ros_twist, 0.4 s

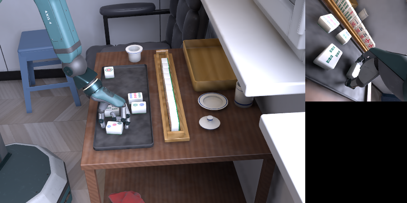R 611 -105 22, 2 -23 -97, 99 11 0, 41, tips 15 8 125, 15 85 126, 7 43 74. Camera 930 -972 779, -17 79 -59, 98 19 -3

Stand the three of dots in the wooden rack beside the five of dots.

twist: {linear: {x: 0.000, y: 0.000, z: 0.000}, angular: {x: 0.00, y: 0.00, z: 0.00}}
gripper: {position: 0.032}
thumb: {thumb_x: 0.000, thumb_y: 0.015, thumb_z: 0.000}
index: {index_x: -0.001, index_y: -0.021, index_z: -0.001}
middle: {middle_x: 0.000, middle_y: 0.000, middle_z: 0.000}
